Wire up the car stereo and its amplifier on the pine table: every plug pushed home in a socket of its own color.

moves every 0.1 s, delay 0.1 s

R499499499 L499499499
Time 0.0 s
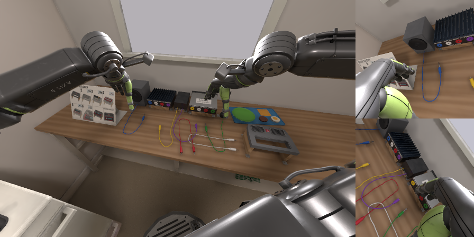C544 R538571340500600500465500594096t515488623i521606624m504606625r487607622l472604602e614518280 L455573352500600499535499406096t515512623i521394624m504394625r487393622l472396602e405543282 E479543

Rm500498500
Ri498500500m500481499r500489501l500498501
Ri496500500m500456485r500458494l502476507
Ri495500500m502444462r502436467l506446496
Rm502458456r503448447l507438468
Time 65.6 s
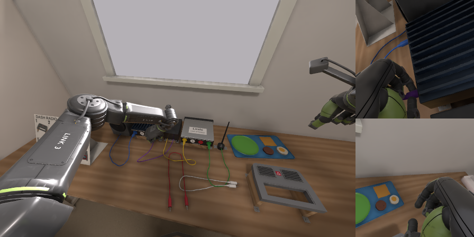C538 R608563321500598518582490556010t517529607i517565608m506543574r490540566l478539559e630534238 L471634371505599516600495497000t512463604i518443608m506454563r490457555l478458551e437555326 E511538

L503498510
L501498505
L499498500
L498499498
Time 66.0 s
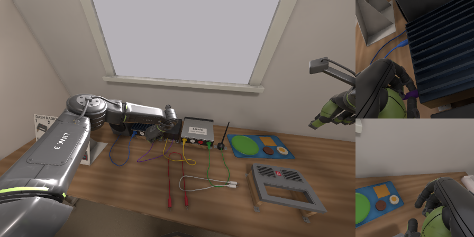C538 R608563321500598518582490556010t517529607i517565608m506543574r490540566l478539559e630534237 L471634370505598517600495497000t513463604i518443608m506454563r490457555l478458551e435554325 E511538

L498499498
L498498500
L499498501
L499499502t506481489i505521485
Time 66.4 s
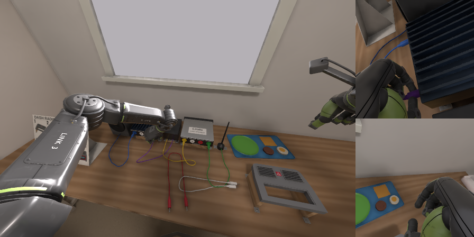C538 R607563321500598518582490556010t517529607i517565608m506543574r490540566l478539559e630534237 L470634369506598516600495497000t514463605i519443608m506454563r490457555l478458551e434554325 E511538

Lt506479487i505522483
hold
hold
L499499499
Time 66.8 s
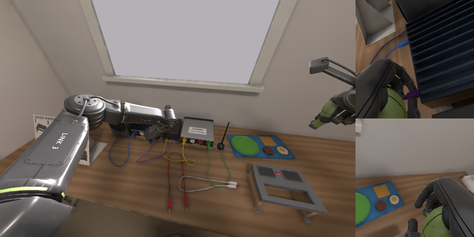C538 R607563321500598518582490556010t517529607i517565608m506543574r490540566l478539559e630534237 L470634369505598516600495497000t513463604i519443608m506454563r490457555l478458551e435554325 E511538

hold
L499499500
hold
Lt504487493i503515491
Lt501498499i501503499
Lt500502500i500499500
Lt500504500i500497500
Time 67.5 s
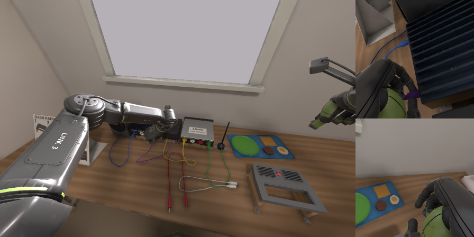C538 R607563321500598518582490556010t517529607i517565608m506543574r490540566l478539559e630534237 L470633369505598517600495497001t513464605i519442609m506454563r490457555l478458551e435554325 E511538

Lt501507501i499493499m500501502r500501501l500501501
Lt503508501i499493498m500502506r500503503
Lt504504502i499495499m500502507r500501505l501502505
Lt503500501i499499500m500501507r500503505l501501504
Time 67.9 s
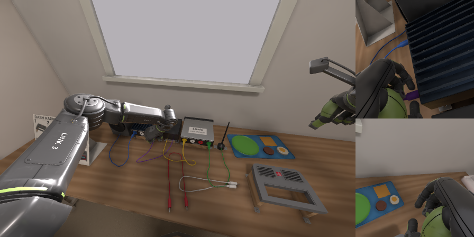C539 R607563321500598518582490556010t517529607i517565608m506543574r490540566l478539559e630534236 L470634369505598517600495497011t514472605i518435608m506456566r490459557l478459552e435554324 E511538

Li500501500m500500506r500501506l501501506
Lt501499500
L499496498r500499503l501501504
L498489496r500500502l500500502
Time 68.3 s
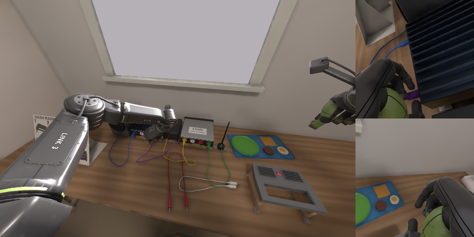C538 R607563321500598518582490556010t517529607i517565608m506543574r490540566l478539559e630534236 L470633369505598516600495496010t517471606i518435608m506457573r490460564l479460558e435554325 E511538

L498482493500502500500m500500501r500500502l500500501
L500480489499505500500
L505481486499510500500
L511485483499515501500
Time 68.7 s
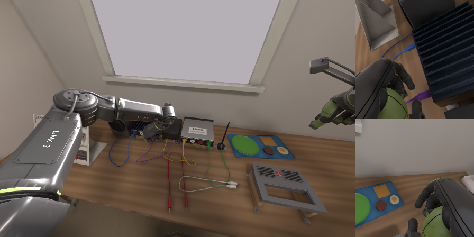C538 R607563321500598518582490556010t517529607i517565608m506543574r490540566l478539559e630534236 L470626366506599515599495491010t517471606i518435608m506457574r490460566l478461559e432550324 E511538

L516490480499517501500
L520495479498518501500
L522497480498518501500
L522499481499518501500
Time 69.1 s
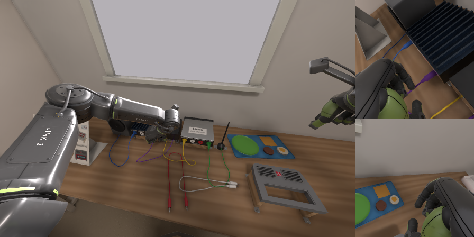C538 R607563321500598518582490556010t517529607i517565608m506543574r490540566l478539559e630534237 L478623357508599512594496466010t517471606i518435608m506457574r490460566l478461559e431546323 E511538

L522500480499519501500
L521501480499519501500
L521501481499518501500
L522500481499518501500
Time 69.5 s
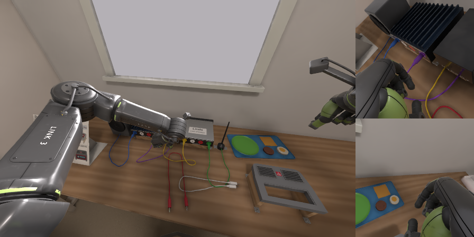C538 R607563321500598518582490556010t517529607i517565608m506543574r490540566l478539559e630534237 L488623349509599508581497441010t517471606i518435608m506457574r490460566l478461559e435545323 E511538

L522500481499518501500
L521500481499518501500
L521501481499518501500
L522501480499518501500
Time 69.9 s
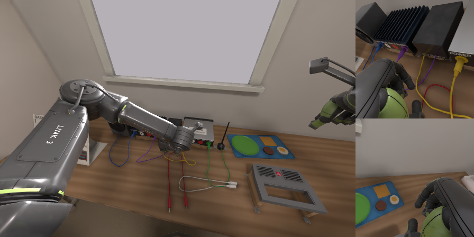C538 R607563321500598518582490556010t517529607i517565608m506543574r490540566l478539559e630534237 L498624340509600504561498421010t517471606i518435608m506457574r490460566l478461559e440544324 E511538

L522501480500518501500e517494500
L522500480500518501500e516495500
L522501480500519501500
L521503481500518501500
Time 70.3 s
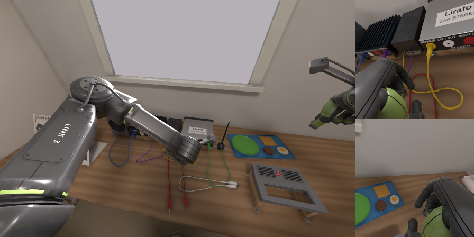C538 R607563321500598518582490556010t517529607i517565608m506543574r490540566l478539559e630534237 L508624332507600501538498407010t517471606i518435608m506457574r490460566l478461559e447542324 E511538

L520506481500518501500
L520508481500518501500
L519512482500518501500
L516516484500518501500e509520503
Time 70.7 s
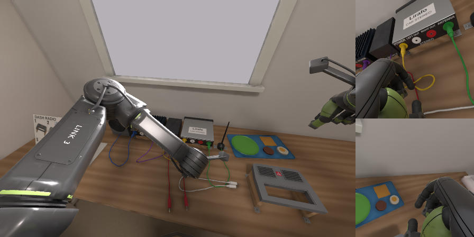C538 R607563321500598518582490556010t517529607i517565608m506543574r490540566l478539559e630534237 L517628324505600500511499401010t517471606i518435608m506457574r490460566l478461559e454543324 E511538

L513519486500518501500e506524503
L510520489501516501500e504520503
L507516492501513500500e501517502
L503508496e499512501
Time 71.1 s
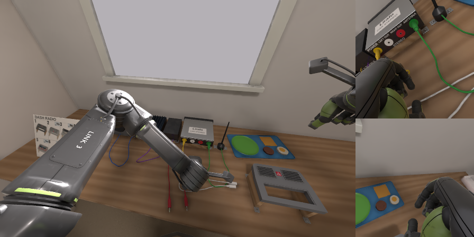C538 R607563321500598518582490556010t517529607i517565608m506543574r490540566l478539559e630534237 L523637318503600499483500401010t517471606i518435608m506457574r490460566l478461559e457553325 E511538

L500501499500501500500
L499498499500500500500
hold
L502502500t500499500i500501500
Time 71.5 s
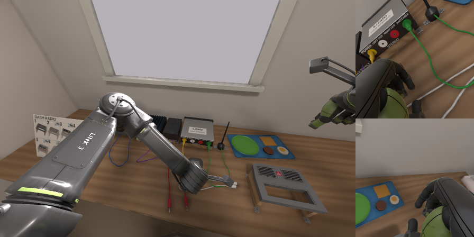C538 R607563321500598518582490556010t517529607i517565608m506543574r490540566l478539559e630534237 L523637317503600499482500402010t517471606i518435608m506457574r490460566l478461559e457554326 E511538

L509510502t501493498i501506498m500500498r500500499l501500499
L513516502t500498499i500502499m499500500r501500500l501500500
L509516501501499500500t501492497i501507497m500500498r500500498l500500499
L503512501t500502501i500500501m500500501r500500501l500500501
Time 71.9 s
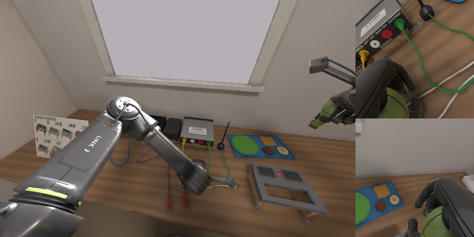C538 R607563321500598518582490556010t517529607i517565608m506543574r490540566l478539559e630534237 L527642318503600499482500402004t518467605i518439606m506457573r490460566l479461559e461557325 E511538

L500505500t501496499i501505499m500500499r500500499l500500499
Lt499503502i499497502m500500502r500500501l500500501
hold
hold
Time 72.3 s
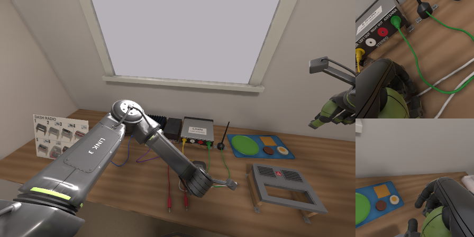C538 R607563321500598518582490556010t517529607i517565608m506543574r490540566l478539559e630534237 L528645318503600500483500401003t518466606i518439607m506457574r490460566l479461559e463560325 E511538

hold
L499500500t500501500
L499501500
hold
hold
